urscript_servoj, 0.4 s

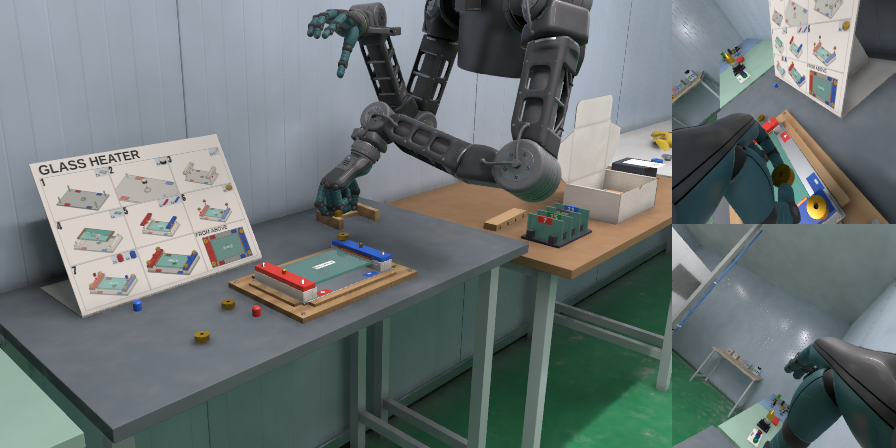R joints 10 6 -27 141 28 -64 -6, 419 42 449, 46 54 -70, 44 54 71, 96, tips 15 -12 123, 21 106 124, 4 106 125, -13 107 122. L joints 14 24 -55 115 -11 -95 78, 419 84 109, 1 0 -100, -92 -39 -1, 10, tips 17 -29 106, 18 -64 108, 7 -45 62, -10 -42 56. Torso joints 526. Base. Camera 746 1420 546, -22 -92 -31, -97 24 0
servoj([0.1784, 0.1077, -0.4756, 2.4657, 0.4861, -1.1221, -0.1021]) # right
rq_move(0) # right
set_thumb([0.015, -0.012, 0.123]) # right
set_index([0.021, 0.106, 0.124]) # right
set_middle([0.004, 0.106, 0.125]) # right
set_ring([-0.013, 0.107, 0.122]) # right
servoj([0.2512, 0.4169, -0.9669, 2.0061, -0.1973, -1.6654, 1.3604]) # left
rq_move(228) # left
set_thumb([0.017, -0.029, 0.106]) # left
set_index([0.018, -0.064, 0.108]) # left
set_middle([0.007, -0.045, 0.062]) # left
set_ring([-0.010, -0.042, 0.056]) # left
set_torso([0.526])
set_base([0.000, 0.000, 0.0000])

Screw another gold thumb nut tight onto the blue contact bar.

servoj([0.1796, 0.1078, -0.4751, 2.4654, 0.4854, -1.1227, -0.1023]) # right
servoj([0.0431, 0.5460, -0.9002, 2.1472, -0.2943, -1.8062, 1.6331]) # left
rq_move(255) # left
set_thumb([0.017, -0.033, 0.104]) # left
set_index([0.019, -0.056, 0.105]) # left
set_ring([-0.010, -0.043, 0.056]) # left
